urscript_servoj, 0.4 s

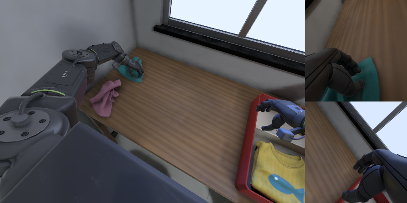R joints 100 67 -107 136 49 -54 61, 457 -172 232, 13 5 -99, 92 37 14, 50, tips 13 8 105, 18 70 106, 3 71 106, -11 71 102, -23 73 92. L joints 65 46 -94 31 142 -59 -94, 575 420 18, 1 0 -100, -55 84 0, 17, tips 14 -28 102, 17 -56 104, 3 -60 104, -10 -60 102, -23 -60 92. Torso joints 718. Base. Head 30 56. Camera 113 34 616, 48 28 -83, 50 -87 0
servoj([1.7500, 1.1766, -1.8645, 2.3676, 0.8504, -0.9472, 1.0663]) # right
rq_move(98) # right
set_thumb([0.013, 0.008, 0.105]) # right
set_index([0.018, 0.070, 0.106]) # right
set_middle([0.003, 0.071, 0.106]) # right
set_ring([-0.011, 0.071, 0.102]) # right
set_little([-0.023, 0.073, 0.092]) # right
servoj([1.1397, 0.7943, -1.6414, 0.5469, 2.4834, -1.0255, -1.6417]) # left
rq_move(201) # left
set_thumb([0.014, -0.028, 0.102]) # left
set_index([0.017, -0.056, 0.104]) # left
set_middle([0.003, -0.060, 0.104]) # left
set_ring([-0.010, -0.060, 0.102]) # left
set_little([-0.023, -0.060, 0.092]) # left
set_torso([0.718])
set_base([0.000, 0.000, 0.0000])
set_head([0.5250, 0.9773])

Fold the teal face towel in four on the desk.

servoj([1.7505, 1.1724, -1.8641, 2.3634, 0.8533, -0.9475, 1.0656]) # right
rq_move(97) # right
set_thumb([0.012, 0.009, 0.105]) # right
set_ring([-0.011, 0.070, 0.102]) # right
servoj([1.1336, 0.7750, -1.6455, 0.5110, 2.4814, -1.0397, -1.6444]) # left
rq_move(140) # left
set_thumb([0.012, -0.015, 0.104]) # left
set_index([0.017, -0.064, 0.105]) # left
set_middle([0.003, -0.064, 0.106]) # left
set_ring([-0.010, -0.064, 0.102]) # left
set_little([-0.023, -0.065, 0.092]) # left
set_base([0.000, 0.000, 0.0002])
